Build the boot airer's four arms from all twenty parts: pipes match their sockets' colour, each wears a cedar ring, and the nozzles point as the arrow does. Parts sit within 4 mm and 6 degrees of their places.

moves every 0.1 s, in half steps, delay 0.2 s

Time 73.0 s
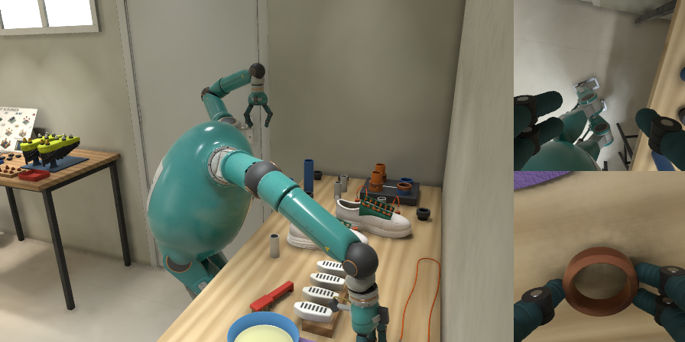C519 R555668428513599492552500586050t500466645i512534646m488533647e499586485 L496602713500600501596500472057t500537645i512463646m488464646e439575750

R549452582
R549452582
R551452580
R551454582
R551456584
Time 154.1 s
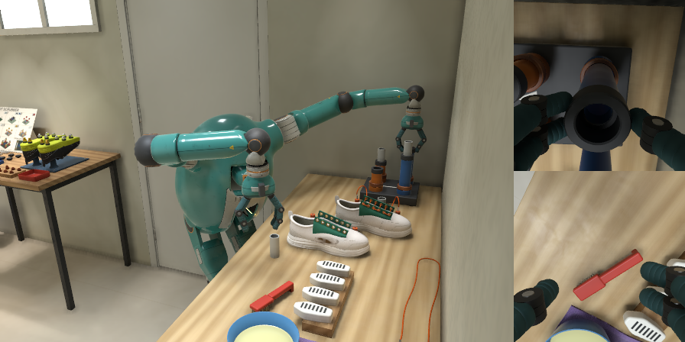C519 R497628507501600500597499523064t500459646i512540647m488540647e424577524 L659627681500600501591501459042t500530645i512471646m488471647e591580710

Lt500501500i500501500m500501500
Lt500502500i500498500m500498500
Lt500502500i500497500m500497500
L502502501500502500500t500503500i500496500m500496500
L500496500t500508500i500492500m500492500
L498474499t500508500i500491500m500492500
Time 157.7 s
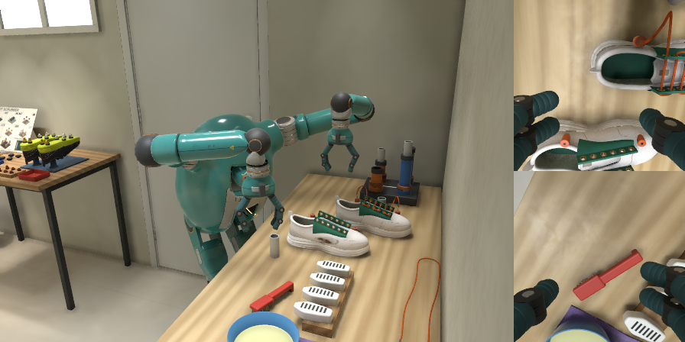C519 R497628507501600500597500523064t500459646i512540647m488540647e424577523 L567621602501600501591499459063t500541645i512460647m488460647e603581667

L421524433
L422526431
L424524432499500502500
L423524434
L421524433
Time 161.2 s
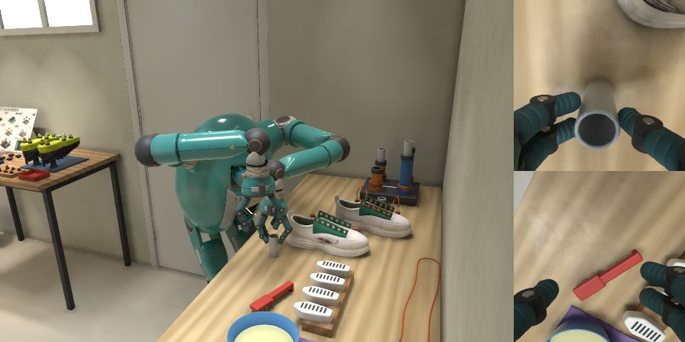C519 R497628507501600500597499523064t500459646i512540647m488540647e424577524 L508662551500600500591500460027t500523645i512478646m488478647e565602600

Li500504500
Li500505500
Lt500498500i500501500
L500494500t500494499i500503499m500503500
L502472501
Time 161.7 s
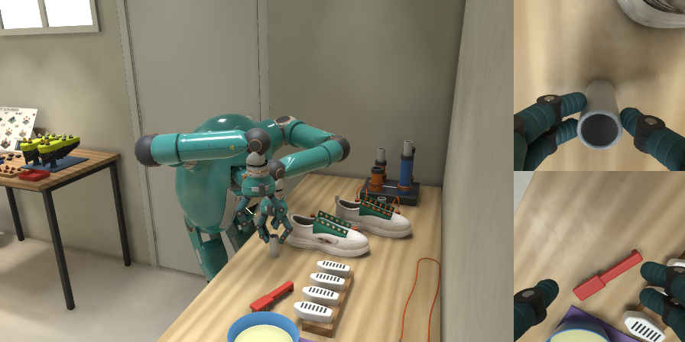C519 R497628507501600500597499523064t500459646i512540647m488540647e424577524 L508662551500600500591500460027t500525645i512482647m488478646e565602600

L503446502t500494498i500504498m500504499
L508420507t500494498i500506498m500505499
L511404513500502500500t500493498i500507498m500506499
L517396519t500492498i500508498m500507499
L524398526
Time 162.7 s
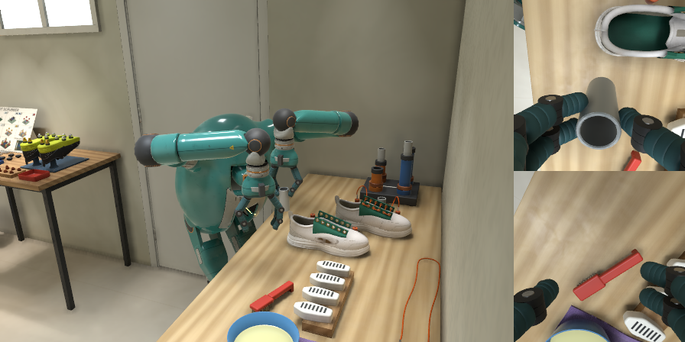C519 R497628506501600500597499523064t500459646i512540647m488540647e424577524 L518623562500600500591500459024t500522645i512483646m488480646e573582608

L576486577i500510496m500509497
L577494578t500488496
L578494576
L577490575
L576490577t500490497i500508498m500507498
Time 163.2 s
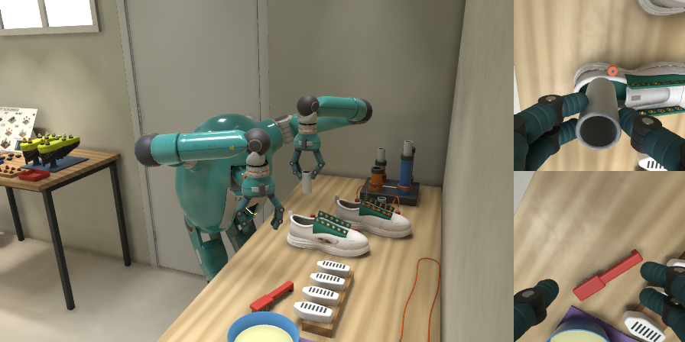C519 R497628507501600500597499523064t500459646i512540647m488540647e424577524 L539618583500600500591500459023t500522645i512483646m488480646e591576631

L576492577t500491497i500507498m500506498
L576492577i500506498
L577492575501500498500
L577490575
L577490575
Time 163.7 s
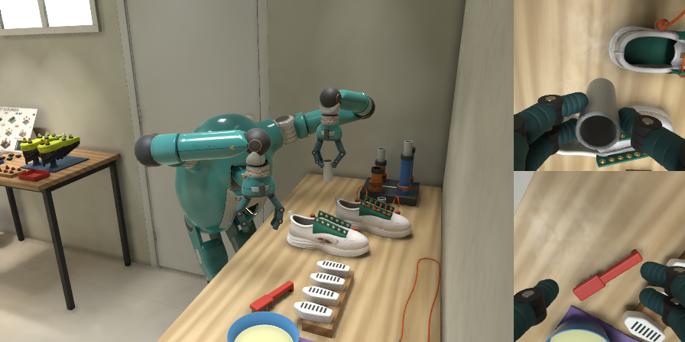C519 R497628507501600500597499523064t500459646i512540647m488540647e424577524 L561615604500600500591500459024t500522645i512483646m488480646e601577660

L579490574
L580488572
L580486570
L582484566
L585484566
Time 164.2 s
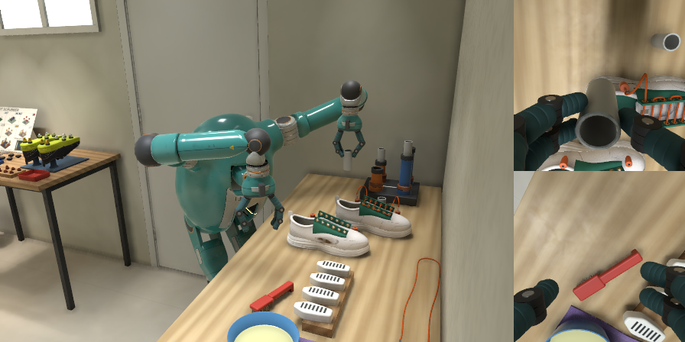C519 R497628507501600500597499523064t500459646i512540647m488540647e424577524 L583612624500600500591500459024t500522645i512483646m488480646e598577692

L585484566i500507497
L585484565
L585484565t500492498i500507498
L586484564t500490497i500508498m500507498e483502525
L586484564t500489497m500508498
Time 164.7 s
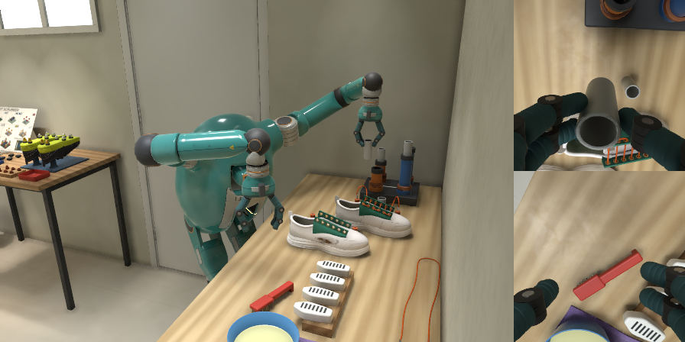C519 R497628507501600500597499523064t500459646i512540647m488540647e424577524 L606608643499600500591500459024t500522645i512483646m488480646e589575710

L586484564t500490497m500507498
L587486565t500489496i500509497m500508498
L587488565t500488496i500510496m500509497
L589492561
L590496560
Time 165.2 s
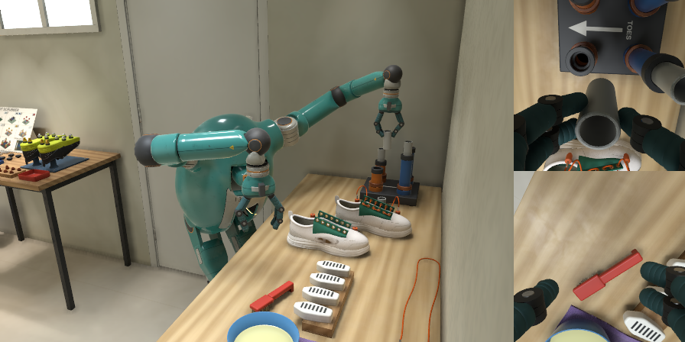C519 R497628507501600500597499523064t500459646i512540647m488540647e424577524 L630604661499600500591500459023t500522645i512483647m488480646e586575714

L590498557
L585500552
L569504540
L547508527
L523504511
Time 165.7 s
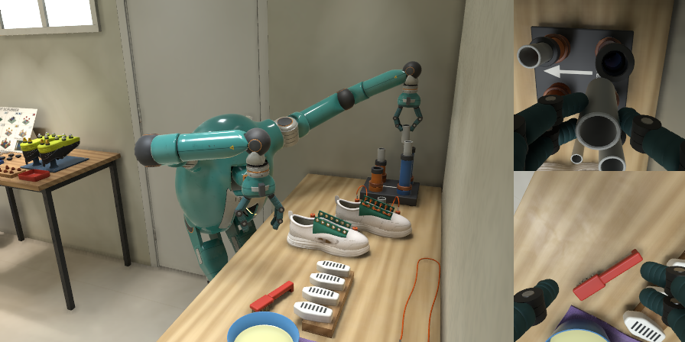C519 R497628507501600500597499523064t500459646i512540647m488540647e424577523 L654603678499600500591501459023t500522645i512483646m488480646e592577707

L508500502t500490497i500508498m500508498
L501500498t500492497i500506498m500506498
hold
L500502500
L503514502495500504500
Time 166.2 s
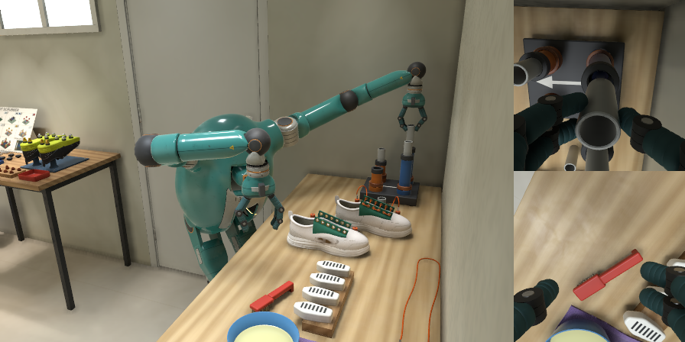C519 R497628507501600500597499523064t500459646i512540647m488540647e424577524 L658604680500600500591500459023t500522645i512483646m488480646e595578702

L506526506492500509500
L504528505
L502526501
L500524500
L498524499
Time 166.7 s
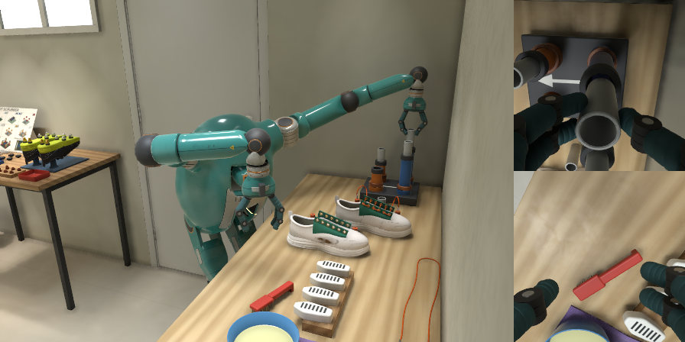C519 R497628507501600500597499523064t500459646i512540647m488540647e424577524 L659609681496600497591503459024t500522645i512483646m488480646e595579702

L500524500
L500524500
L500514500
hold
L500504500499500502500t500490497i500507497m500507498
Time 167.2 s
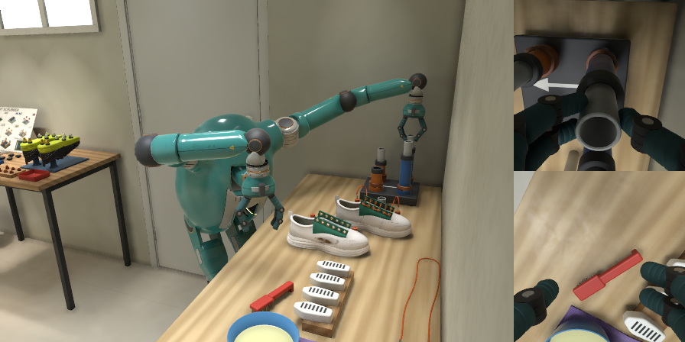C519 R497628507501600500597499523064t500459646i512540647m488540647e424577524 L659615681496600497591502459023t500522645i512483646m488480646e593578705

Lt500489497i500508497m500508498
Lt500488496i500509497m500509498
L501504498
hold
hold
L500504500500500500500
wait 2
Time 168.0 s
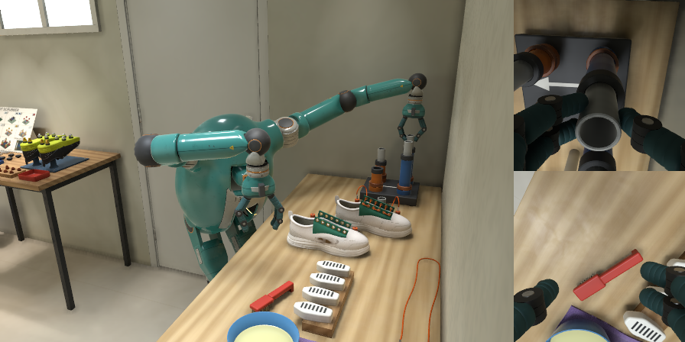C519 R497628507501600500597499523064t500459646i512540647m488540647e424577524 L659615681496600496591503459023t500522645i512483646m488480646e593578705

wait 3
Lt500490497i500508498m500508498
Lt500496499i500503499m500503499
Lt500501500i500499500m500499500
Lt500502500i500498500m500498500
Lt500503500i500497500m500497500
L502498501t500504500i500496500m500496500
L502476501t500511500i500486500m500489500
L499452497t500511500i500485500m500488500e503490483
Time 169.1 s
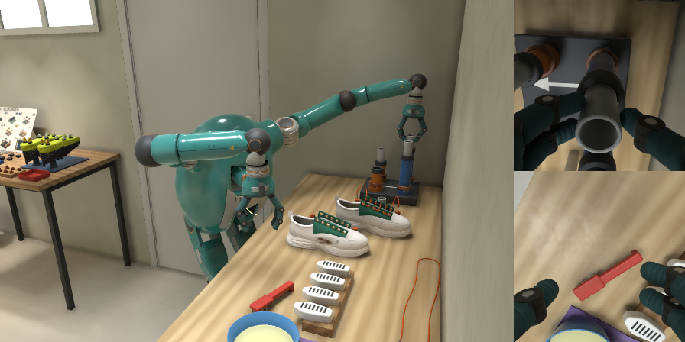C519 R497628507501600500597499523064t500459646i512540647m488540647e424577524 L659616681495600496591503459029t500525645i512481646m488478646e593578705

L492440486498502496500m500490500e502484485
L485436478494506494500i500493500e495482493
L475448464490512489500e488496516
L464460451482518483500e478510545
L459488448480520479500e476526558
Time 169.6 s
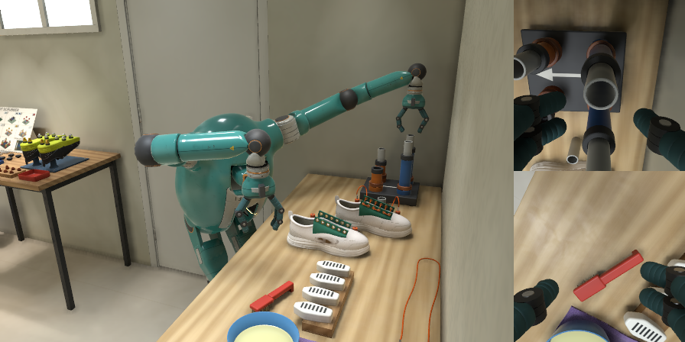C519 R497628507500600500597500523064t500459646i512540647m488540647e424577524 L658605679497600495591501458053t500536645i512466646m488466646e594576703

L456500444480522479500e475532555
L447504432486522485500
L438508424499522495500
L435518421505522499500
L437530422507520500500
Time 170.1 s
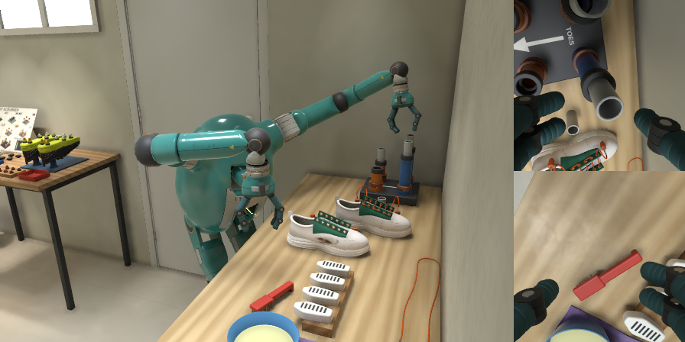C519 R497628507501600500597499523064t500459646i512540647m488540647e424577524 L644601661512597479578477441054t500536645i512465646m488465646e588581715

L440540424507520500500
L445544424508520502500
L446542422508520502500
L446538418510520503500
L447536416510520503500
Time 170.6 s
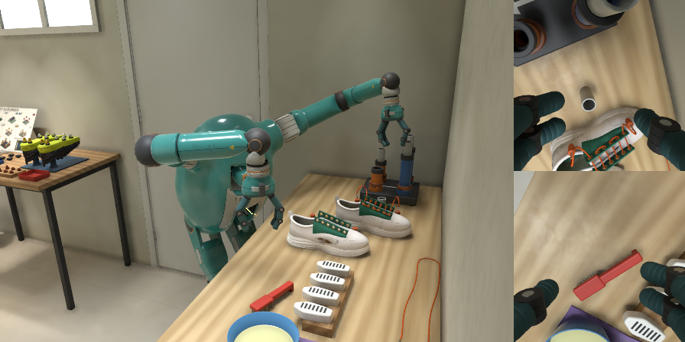C519 R497628507501600500597499523064t500459646i512540647m488540647e424577524 L628610640509598485565483426054t500536645i512465646m488465646e590579712

L448536414510520503500
L451534413510520503500e522474427
L454534413509520505500e519474421
L455532414509520505500e514476416
L459534416509520505500
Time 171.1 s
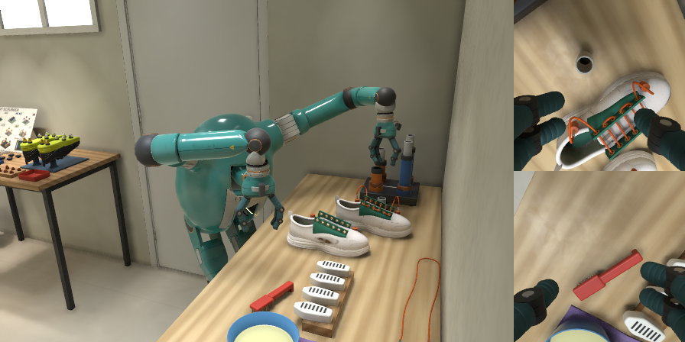C519 R497628507501600500597499523064t500459646i512540647m488540647e424577524 L613620616504600493550492414054t500536645i512465646m488465646e596574695

L465526429505516503500
L473522447503512502500
L485514470502508501500
L495504488
hold
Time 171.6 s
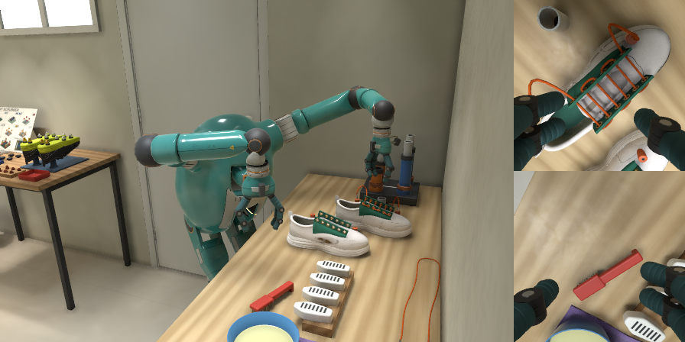C519 R497628506501600500597499523064t500459646i512540647m488540647e424577524 L603628597501600500536499407054t500536645i512465646m488465646e599570673

hold
hold
B502498500
B505492499
B509485498
L498500496 B513479497
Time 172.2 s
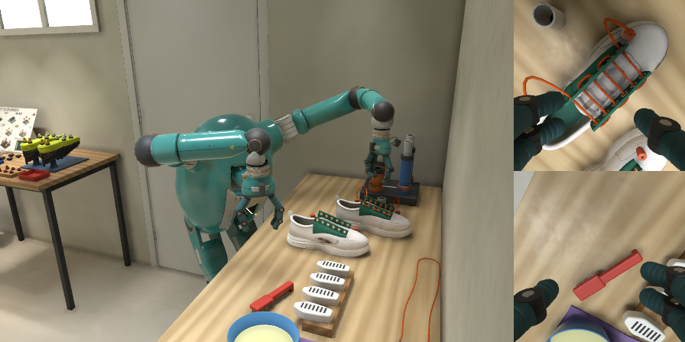C519 R497628506501600500597499523064t500459646i512540647m488540647e424577523 L603628597501600499536499407054t500536645i512465646m488465646e599570671

B516474496
B518470495
B519467495
B520466495
B520468495
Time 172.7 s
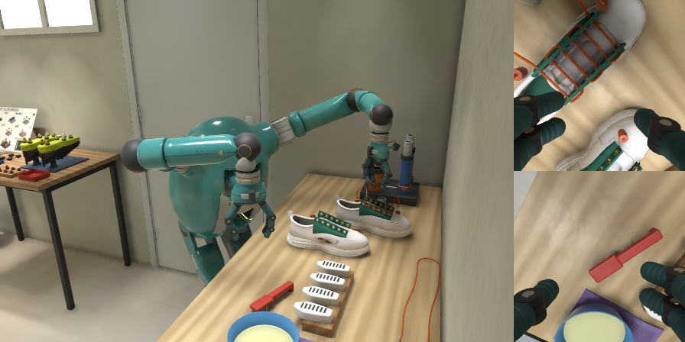C519 R489628493501600500598500522064t500459646i512540647m488540647e417577511 L597628582501600499534499406054t500536645i512465646m488465646e594570657

B519470496
B516474497
B513479497
B509484497
B505491498
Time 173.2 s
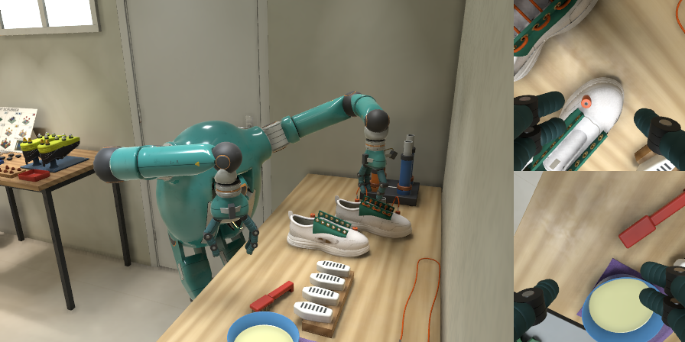C519 R479628474501600500598499520064t500459646i512540647m488540647e406577493 L588628561501600500533499406054t500536645i512465646m488465646e586570636

hold
hold
hold
hold
hold
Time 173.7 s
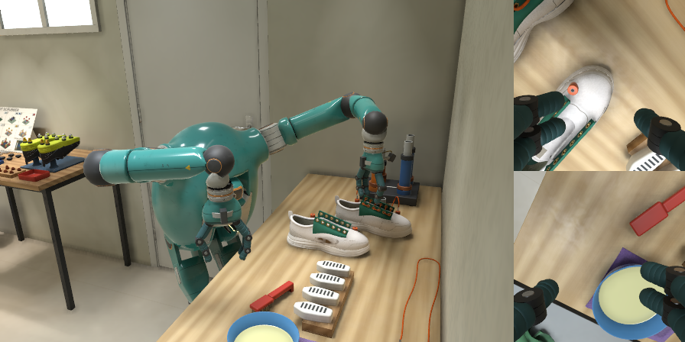C519 R476628469501600500598499520064t500459646i512540647m488540647e403577489 L586628556501600499532499405054t500536645i512465646m488465646e584570631

hold
hold
L486506483500508500500
L472512464500518500500
L459516446500526500500
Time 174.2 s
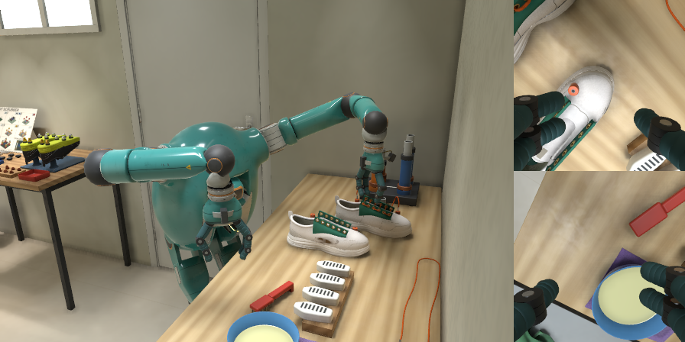C519 R476628469501600500598499520064t500459646i512540647m488540647e403577489 L586628556501600499532499405054t500536645i512465646m488465646e584570631

L451520435500532500500
L446522432499534502500
L445524430499534502500e484502423
L445526430500536500500
L446530432500536500500
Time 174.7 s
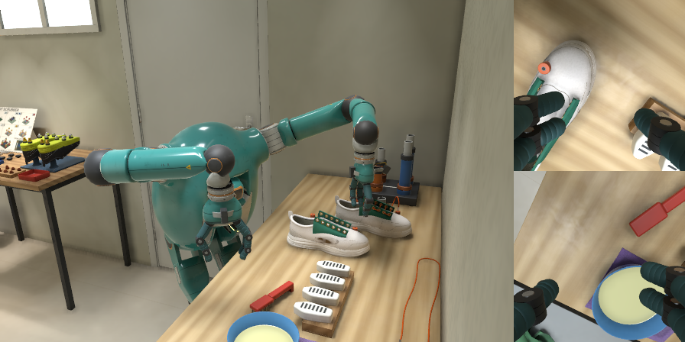C519 R476628469501600500598499520064t500459646i512540647m488540647e403577489 L574632541501600499508499400054t500536645i512465646m488465646e582570615

L448542436499532502500
L450552437499530502500
L453560440500528500500
L459562446500526500500
L469556461497520501500
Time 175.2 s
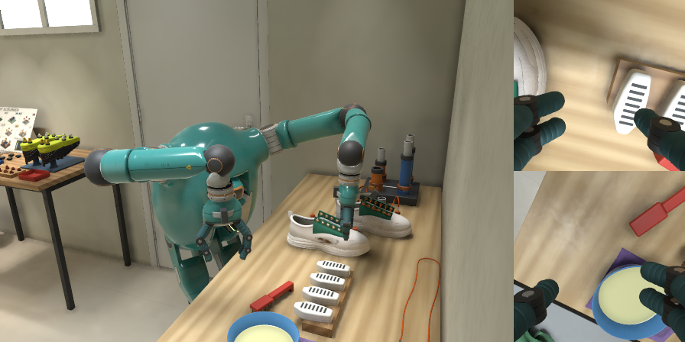C519 R476628469501600500598500520064t500459646i512540647m488540647e404577489 L559643522500600500475500403054t500536645i512465646m488465646e576575594

L481542476497512501500e488518475
L491522491
hold
L500500500500500500500
hold
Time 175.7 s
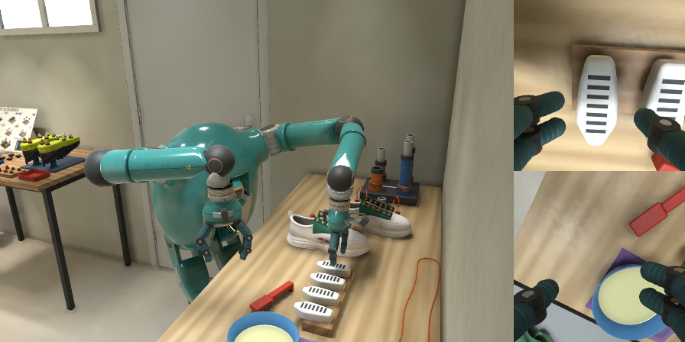C519 R476628469501600500598499520064t500459646i512540647m488540647e404577489 L552655513500600500460500408054t500536645i512465646m488465646e572582583

hold
L508520502t500497500i500503500m500502500
L512542504500502500500i500502500
L510550503i500502500
L503542499t500496500i500503500m500503500
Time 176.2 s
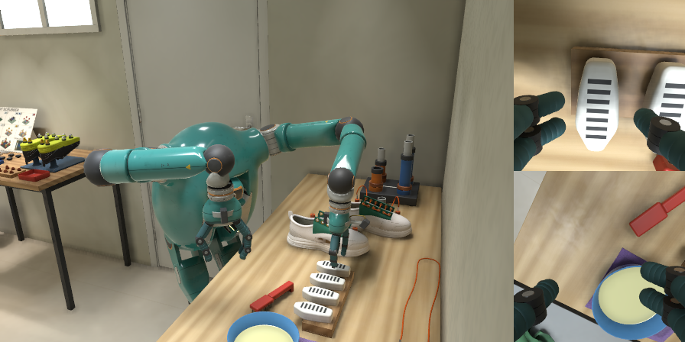C519 R476628469501600500598499520064t500459646i512540647m488540647e403577489 L553658513500600500460500408052t500535645i512466646m488466646e572583583

L500524500t500500501i500500501m500500501
Li500501500
Lt500501500
L500500500
Lt500495500i500504500m500505500
Lt500495500i500505500
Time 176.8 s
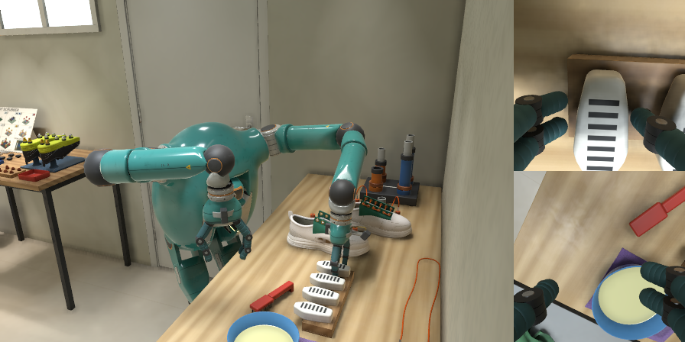C519 R476628469501600500598499520064t500459646i512540647m488540647e403577489 L554666513500600500460500409049t500533646i512468646m488467647e573587583

L500500500500498500500t500495500m500506499
Lt500495500i500505501m500506500
L500500500500500500500t500499500i500504500m500506500
L500500500500502500500i500505500m500501500
Li500506500
